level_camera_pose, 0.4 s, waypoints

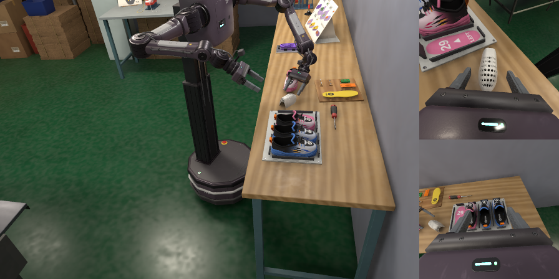R 135 722 1326, 79 57 -22, -27 0 -96, 82. L 363 994 1707, -56 64 -52, -68 0 73, 82. Base. Camera 1061, -7 60 80, 99 12 0
R534680582579557478473500404082 L591749677444564448432500573082 B500500500

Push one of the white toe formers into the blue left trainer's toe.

L596732700456564437418500557096
